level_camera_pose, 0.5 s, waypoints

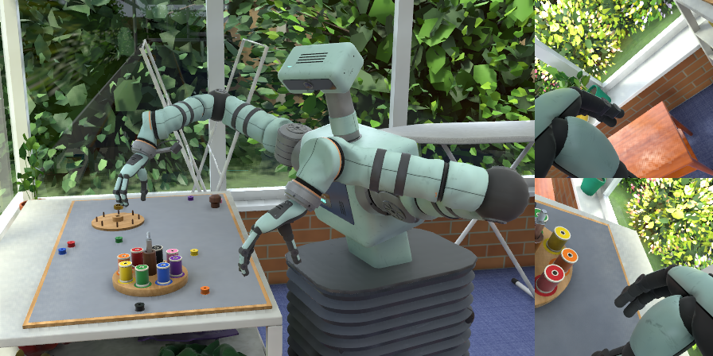R -339 467 1564, 2 100 -2, -64 0 -77, 46, tips 12 10 105, 20 69 105, 5 68 105. L 6 422 1029, 0 100 0, 92 0 40, 81, tips 13 10 103, 18 -89 104, 3 -90 105. Base. Camera 634, 0 25 97, 100 0 0
R415617641502600498436500423046t500500500i500500500m500500500 L501605507500600500592500540081t500500500i500500500m500500500 B500500500

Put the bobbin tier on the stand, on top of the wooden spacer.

R398628684501600499422500438046
